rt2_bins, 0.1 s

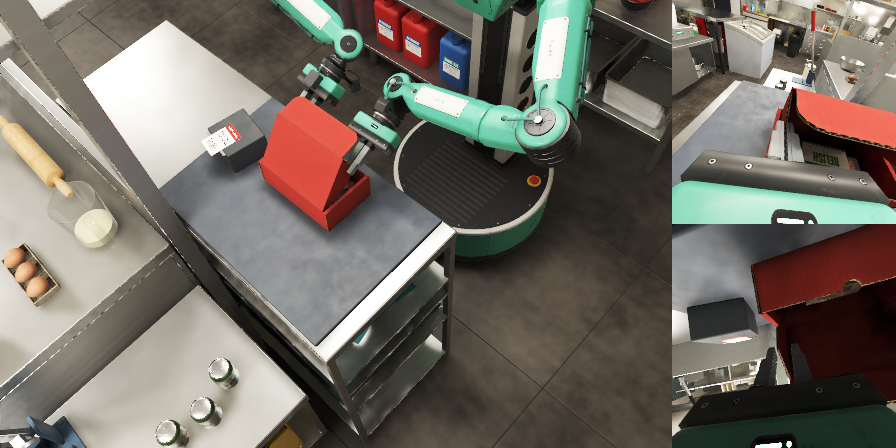R 605 -82 1032, 89 -4 -46, 7 100 5, 22. L 626 121 1027, 94 6 -35, 8 -100 4, 2. Base. Camera 1108 805 2161, -27 -45 -85, -71 69 -14

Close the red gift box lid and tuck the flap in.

0 119 128 133 128 128 128 205 127 128 127 128 126 128 255 128 128 128
